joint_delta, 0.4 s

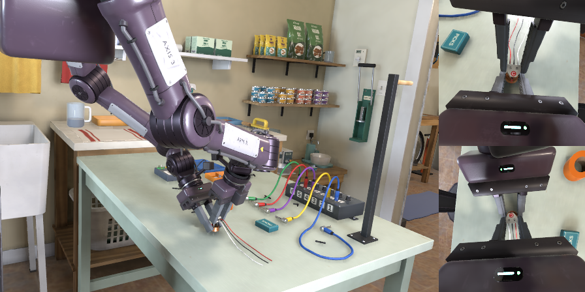R joints 25 -1 -24 52 -63 -56 -26, 458 25 49, -11 34 -93, 95 30 0, 25. L joints 23 29 -59 66 -34 3 16, 455 39 18, 21 -69 -69, -95 -30 1, 28. Torso joints 916. Base. Camera -64 -783 448, 52 83 -20, 85 -51 8

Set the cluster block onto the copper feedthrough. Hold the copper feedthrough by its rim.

R509500532460479547475475 L500500500500500500500472
